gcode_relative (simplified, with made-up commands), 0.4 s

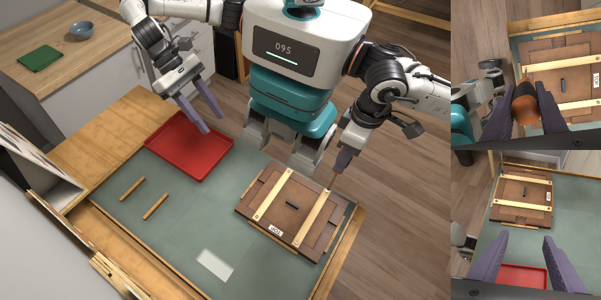R 420 -46 231, 0 67 -74, 100 0 0, 54. L 313 281 191, 0 0 -100, 100 0 0, 30. Base. Camera 800 295 798, -46 -37 -81, -59 80 -2

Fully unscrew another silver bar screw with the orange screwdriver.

T2 G91 G1 X-0.4 Y0.3 Z-0.3 A0.0 B-0.4 C-46.6 S0.1
